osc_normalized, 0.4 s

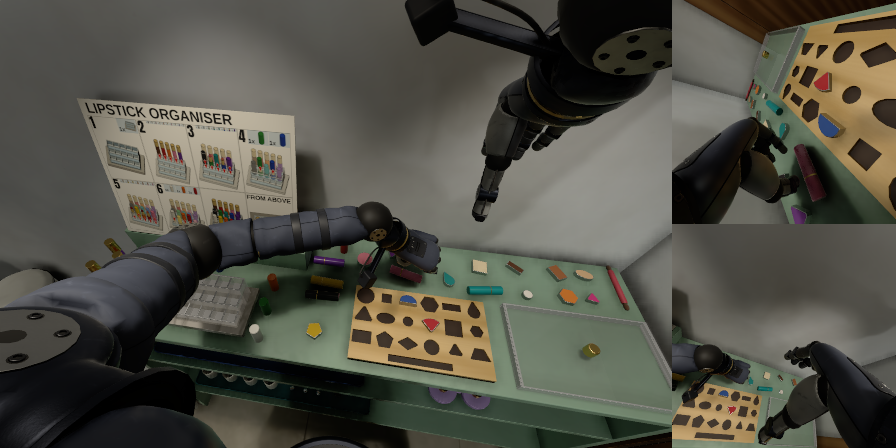R 441 -13 415, 0 0 -100, 100 0 0, 96, tips 15 -12 123, 21 106 124, 4 106 125, -13 107 122, -28 104 102. L 561 28 38, 40 3 -91, -7 100 1, 22, tips 15 -21 124, 15 -72 126, 7 -43 74, -10 -40 66, -22 -39 59. Base. Camera 122 33 642, 60 27 -75, 41 -91 0

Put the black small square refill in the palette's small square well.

[0.000, 0.000, 0.000, 0.000, 0.000, 0.000, -1.00, 0.000, 0.000, 0.000, 0.000, 0.000, 0.000, 0.000, 0.000, 0.000, 0.000, 0.000, 0.000, 0.000, 0.000, 0.000, 0.313, 0.037, -0.059, -0.003, 0.006, -0.193, 0.54, 0.000, 0.000, 0.000, 0.000, 0.000, 0.000, 0.000, 0.000, 0.000, 0.000, 0.000, 0.000, 0.000, 0.004, 0.008, 0.000, 0.000, 0.000]
